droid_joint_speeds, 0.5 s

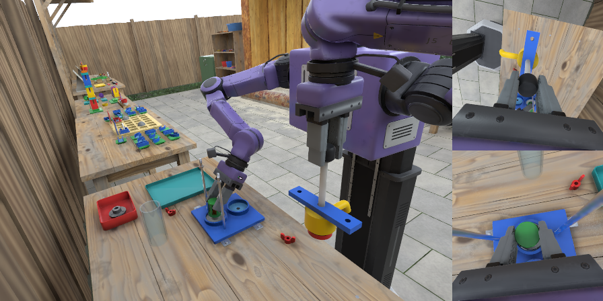R joints 78 41 71 128 -130 -88 -60, 451 -76 70, 64 9 -77, 14 -99 0, 38. L joints 141 72 68 135 77 122 118, 329 236 326, 0 0 -100, 99 14 0, 31. Torso joints 712. Base. Camera 616 547 525, -30 -86 -41, -92 37 -10

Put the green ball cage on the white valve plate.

[-0.04, -0.01, 0.03, -0.08, 0.10, 0.06, -0.11, 1.00, -0.01, 0.00, 0.00, 0.01, 0.00, -0.01, 0.01, 1.00, 0.004, 0.000, 0.000, 0.000]
